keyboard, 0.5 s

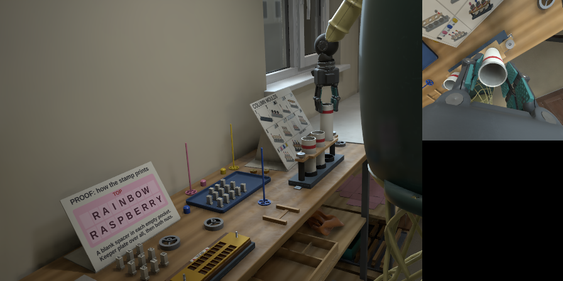R 418 321 1477, 0 100 1, 100 0 5, 47. Camera 558, -2 27 96, 100 8 0

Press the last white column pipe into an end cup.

> f9 s1 x10
